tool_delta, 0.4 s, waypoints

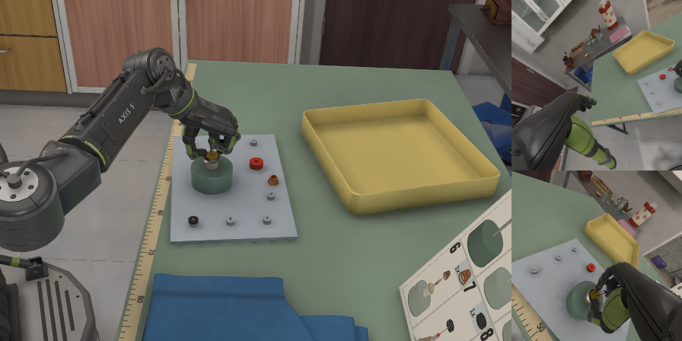R -55 606 870, 1 100 1, 93 -1 38, 9, tips 17 30 107, 18 62 109, 6 45 63, -10 43 56, -22 42 51. L -243 354 1132, 0 100 0, -93 0 -36, 96, tips 15 12 123, 21 -106 124, 4 -106 125, -13 -107 122, -28 -104 102. Base. Camera 674, 2 59 81, 100 -4 0

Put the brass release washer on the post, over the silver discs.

R500500502500500498515t499490500i498512499m500499506r500496503l500498505 L500499500500500500500 B500500500
